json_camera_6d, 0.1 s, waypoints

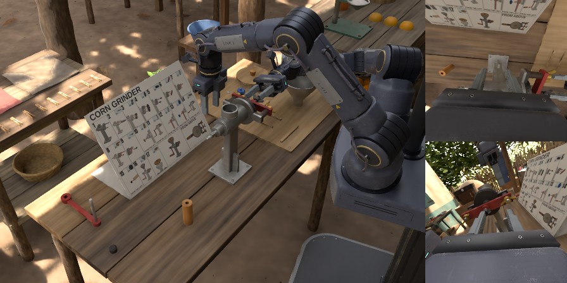R 140 -153 1510, -64 52 -57, -72 -13 68, 48. L -7 -110 1400, 1 77 64, 62 -51 60, 43. Base. Camera 1856, -1 -77 -64
{"right": {"position": [0.140, -0.153, 1.510], "rotation": [-0.280, -0.844, -0.457, -0.718, -0.132, 0.684], "gripper": 0.048}, "left": {"position": [-0.007, -0.110, 1.400], "rotation": [-0.787, -0.392, 0.477, 0.617, -0.507, 0.601], "gripper": 0.043}, "base": [0.000, 0.000, 0.000]}

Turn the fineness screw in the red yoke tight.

{"right": {"position": [0.130, -0.164, 1.500], "rotation": [-0.279, -0.854, -0.439, -0.729, -0.109, 0.675], "gripper": 0.050}, "left": {"position": [-0.005, -0.109, 1.398], "rotation": [-0.787, -0.395, 0.473, 0.616, -0.510, 0.600], "gripper": 0.043}, "base": [0.000, 0.000, 0.000]}
